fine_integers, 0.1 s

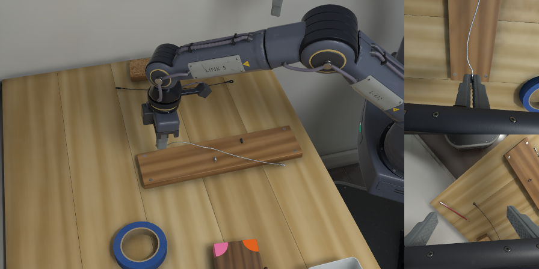R 444 -36 303, 0 0 -100, 0 100 0, 110. L 611 329 107, 6 4 -100, -53 84 0, 3. Camera 311 1008 979, 19 -63 -75, -95 -32 3
44422,-3602,30317,13,-31408,15,11000,61129,32895,10685,-8547,29481,347,335

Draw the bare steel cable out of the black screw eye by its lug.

44456,-3578,30292,13,-31406,10,11000,62065,33503,6564,-8670,29907,154,0
